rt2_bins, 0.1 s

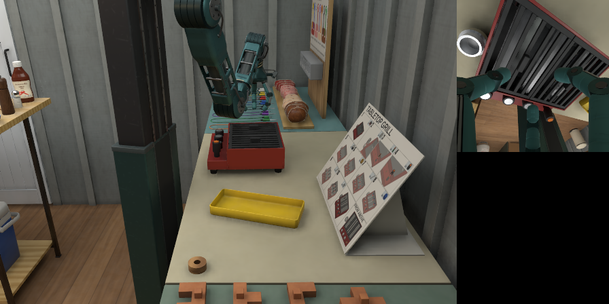R 148 373 188, 3 -20 -98, 25 -95 20, 66, tips 0 -42 153, 36 20 153, -35 20 153. Base. Camera 473 -1066 627, -27 88 -39, 96 28 -3

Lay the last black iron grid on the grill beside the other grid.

0 128 128 128 128 128 128 133 128 128 128 128 128 128 128 128 128 128 128 128
